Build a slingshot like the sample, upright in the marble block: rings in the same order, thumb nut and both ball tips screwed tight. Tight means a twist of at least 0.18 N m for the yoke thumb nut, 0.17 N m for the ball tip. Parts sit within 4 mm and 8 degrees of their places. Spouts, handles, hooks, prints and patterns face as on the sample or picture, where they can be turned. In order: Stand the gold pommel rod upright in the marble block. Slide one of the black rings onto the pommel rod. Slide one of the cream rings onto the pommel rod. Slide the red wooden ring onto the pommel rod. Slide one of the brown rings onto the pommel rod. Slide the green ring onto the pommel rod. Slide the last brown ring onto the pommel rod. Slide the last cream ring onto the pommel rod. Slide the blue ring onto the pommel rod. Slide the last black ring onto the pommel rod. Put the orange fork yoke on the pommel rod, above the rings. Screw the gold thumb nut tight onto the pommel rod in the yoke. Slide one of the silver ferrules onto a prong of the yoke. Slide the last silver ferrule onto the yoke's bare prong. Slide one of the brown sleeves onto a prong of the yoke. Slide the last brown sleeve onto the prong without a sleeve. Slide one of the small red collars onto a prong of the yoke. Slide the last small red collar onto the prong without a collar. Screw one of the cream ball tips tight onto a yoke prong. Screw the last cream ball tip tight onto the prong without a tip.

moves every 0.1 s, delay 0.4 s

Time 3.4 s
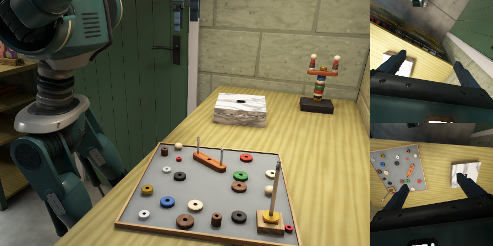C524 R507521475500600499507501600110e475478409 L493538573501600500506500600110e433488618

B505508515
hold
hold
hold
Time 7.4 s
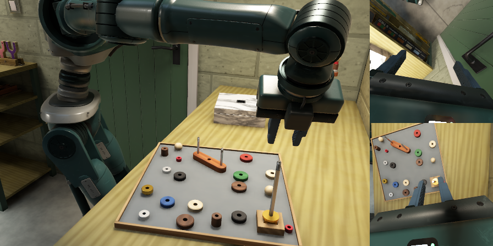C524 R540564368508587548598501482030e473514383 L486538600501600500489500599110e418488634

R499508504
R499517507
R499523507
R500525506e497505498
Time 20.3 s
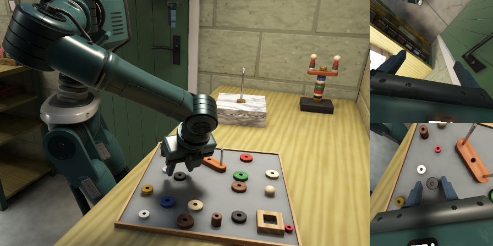C524 R494605411480587546592500539043e442521372 L485538600501600500489500599110e418489634

R499508501
R500508501
R500506501500499500500
R500503500
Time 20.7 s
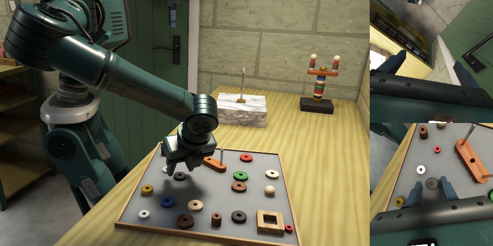C524 R495605411480587546592500539043e442521372 L485538600501600500489500599110e418489634

R500501500500500500500
hold
hold
hold
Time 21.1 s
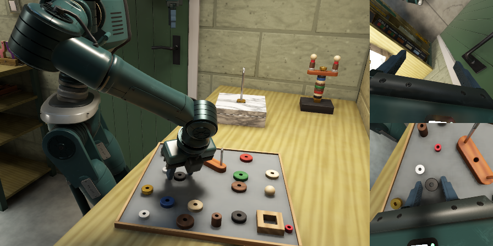C524 R494608412480587546592500540043e444521372 L485538600501600500489500599110e418489634

R500500500500500500460
R500500500500500500460
R500500500500500500462
hold
R501498500
R503489503
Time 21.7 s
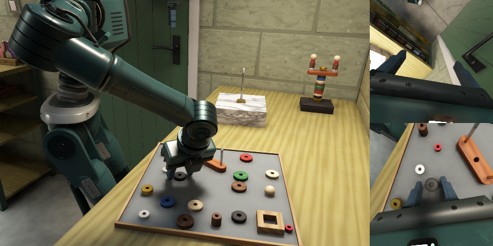C524 R494608412480587546592500540038e444521372 L485538600501600500489500599110e418489634

R506479507
R513472515
R521469524
R527470531e525494505
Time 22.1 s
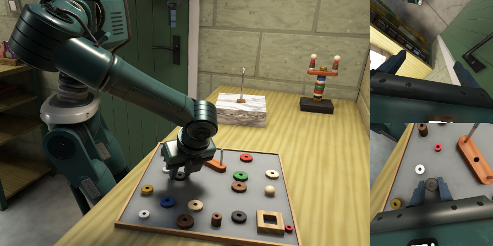C524 R494608412480587546592500540029e444521372 L485538600501600500489500599110e418489634

R529472534e531493506
R529475534e533493509
R529476536e534493513
R529476537e535490515
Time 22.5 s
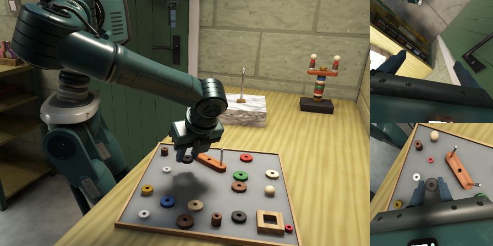C524 R500597418480587546592500540029e446520372 L485538600501600500489500599110e418489634

R528477538
R528478539
R527480540
R526481541
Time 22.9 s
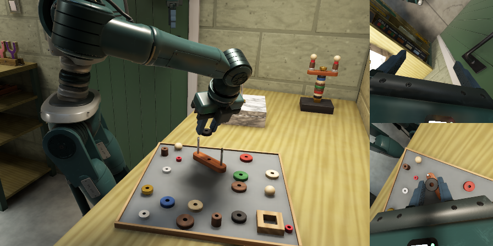C524 R513586433480587545592501540029e460517376 L485538600501600500489500599110e418488634

R525481542
R524482543
R523484544e530490532
R521486545e528490534
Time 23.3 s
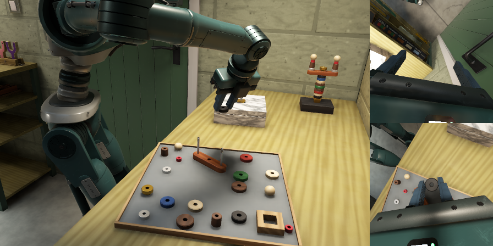C524 R525576449480587545592501540029e475513385 L485538600501600500489500599110e418488634

R521487546e526493536
R519488547e524495538
R518490547e522496540
R517491548
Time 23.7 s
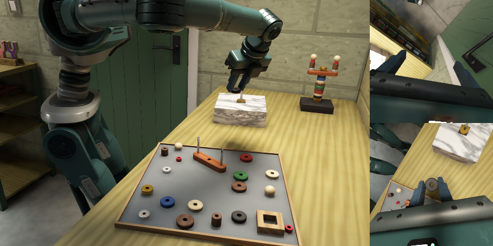C524 R536569468480587545592501540029e489509397 L485538600501600500489500599110e418488634

R516493549
R515494547
R513496542
R510500531
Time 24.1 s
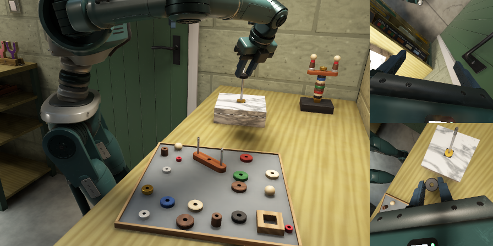C524 R545563488480587545592501540029e500506414 L485538600501600500489500599110e418488634

R506503519
R503502509
hold
hold
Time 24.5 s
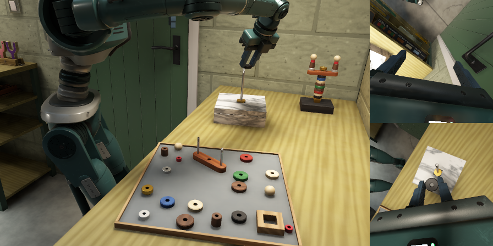C524 R552561508480587545592501540029e507507434 L485538600501600500489500599110e418488634

hold
hold
hold
R500500499
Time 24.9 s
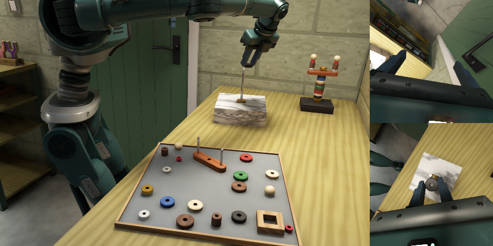C524 R553561513480587545592500540029e508508439 L485538600501600500489500599110e418488634

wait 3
R496501507
R494502514
R494503514
R496503509
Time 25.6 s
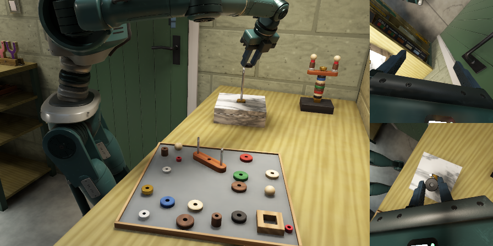C524 R554561513480587545592500540029e508508439 L485538600501600500489500599110e418488634

R498505504
R499507501
hold
hold
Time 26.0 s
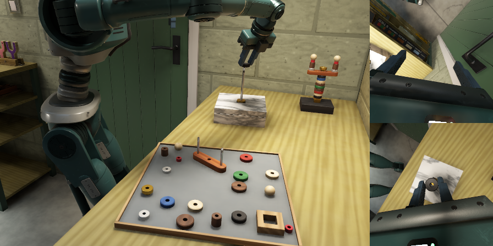C524 R552562517480587545592500540029e508508441 L485538600501600500489500599110e418488634

hold
R501505499503500501500
R501511498506500502500
R501514498505500502500
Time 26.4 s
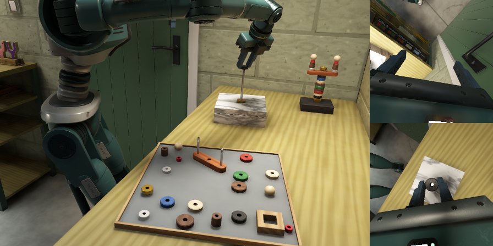C524 R551564518480587545592500540029e509509441 L485538600501600500489500599110e418488634

R500514500
R500514502497500499500e500500506
R499517502494500498500
R499524501495500498500
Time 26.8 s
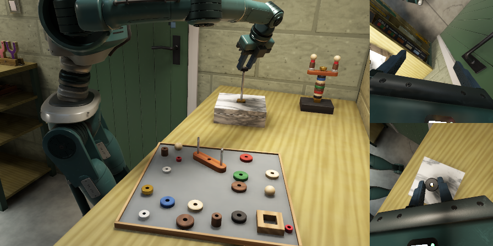C524 R551567518479585549592500540029e509512440 L485538600501600500489500599110e418488634

R500533500
R500538500
R500535500
R500527500
